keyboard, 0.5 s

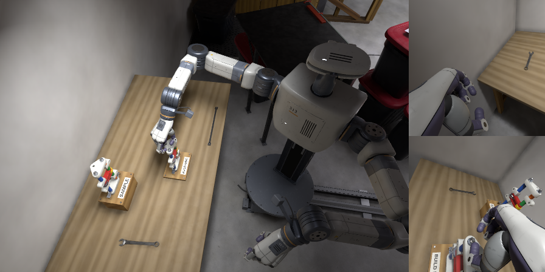R -190 943 577, 9 99 -13, -60 -5 -80, 11, tips 17 28 106, 18 66 108, 6 43 74, -10 40 66, -21 39 60. L 118 879 174, -28 93 23, 71 4 71, 14, tips 17 -26 107, 17 -68 108, 6 -43 74, -10 -40 66, -22 -39 60. Base. Camera 1157, -3 83 56, 100 4 0

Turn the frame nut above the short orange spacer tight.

R> f13 s1 q3 x7 thumb 1 4 -2 index 1 -4 -2 middle 0 0 -1
